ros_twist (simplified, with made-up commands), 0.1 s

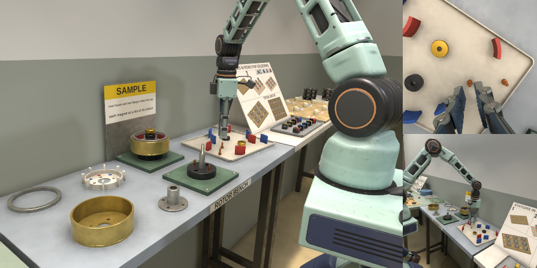R 430 -289 65, 0 0 -100, -51 86 0, 18. Base. Camera 61 640 358, 42 -86 -29, -89 -45 4

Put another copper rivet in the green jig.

twist: {linear: {x: -0.010, y: -0.001, z: -0.060}, angular: {x: 0.00, y: 0.00, z: 0.00}}
gripper: {position: 0.018}
cmd_vel: {linear: {x: 0.000, y: 0.000}, angular: {z: 0.00}}
